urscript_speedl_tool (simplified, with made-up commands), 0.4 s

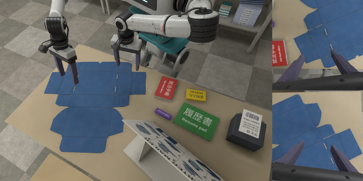R -368 680 541, -10 96 -25, -81 6 58, 90. L -84 691 612, -6 100 0, -96 -6 29, 90. Base. Camera 823, -5 83 55, 100 6 0

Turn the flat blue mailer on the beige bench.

right: speedl(in_tool([0.123, 0.100, 0.181, 0.10, 0.27, -0.16]), a=5)
right: rq_move(76)
left: speedl(in_tool([-0.156, 0.095, 0.134, -0.04, 0.03, -0.51]), a=5)
left: rq_move(76)
set_base([0.000, 0.000, 0.000])
